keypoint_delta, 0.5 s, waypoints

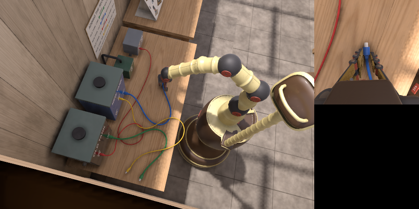R 118 1424 727, -2 97 26, 99 -1 12, 20. Base. Camera 1454, 5 93 36, 100 -5 0

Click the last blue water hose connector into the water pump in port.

R488441504489488521446489528 B500500500
